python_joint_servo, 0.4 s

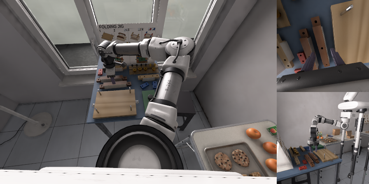R joints 28 103 -103 100 -79 75 -30, 725 179 79, 0 0 -100, -99 -15 0, 52. Torso joints 618. Base. Head 1 55. Camera 242 2 619, 58 1 -82, 2 -100 0
arm.servo_j([0.488, 1.792, -1.805, 1.743, -1.384, 1.304, -0.519])
arm.gripper.move(0.052)
torso.move(0.618)
base.move(0.000, 0.000, 0.000)
head.move(0.022, 0.958)

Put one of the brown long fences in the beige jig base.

arm.servo_j([0.469, 1.734, -1.867, 1.723, -1.446, 1.252, -0.513])
